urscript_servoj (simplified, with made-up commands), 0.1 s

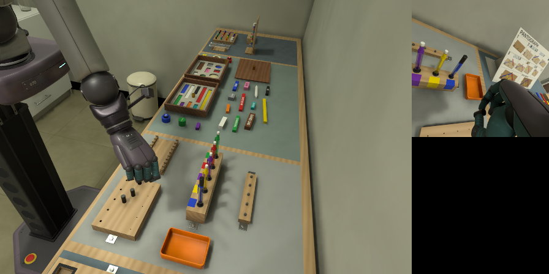R joints 19 43 3 115 35 -19 -23, 526 -151 143, 1 -1 -100, 86 -51 2, 1, tips 18 34 106, 18 57 108, 7 44 67, -10 41 59, -21 41 54. Torso joints 823. Base. Camera 752 -544 649, -16 75 -64, 97 25 5
servoj([0.3283, 0.7560, 0.0537, 2.0025, 0.6042, -0.3253, -0.4084])
rq_move(251)
set_thumb([0.018, 0.034, 0.106])
set_index([0.018, 0.057, 0.108])
set_middle([0.007, 0.044, 0.067])
set_ring([-0.010, 0.041, 0.059])
set_little([-0.021, 0.041, 0.054])
set_torso([0.823])
set_base([0.000, 0.000, 0.0000])

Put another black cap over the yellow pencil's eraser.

servoj([-0.0073, 0.7527, -0.1836, 1.9155, 1.1221, -0.2486, -0.6176])
rq_move(255)
set_thumb([0.018, 0.036, 0.105])
set_index([0.018, 0.053, 0.107])
set_ring([-0.011, 0.042, 0.060])
set_base([0.000, 0.000, -0.0001])
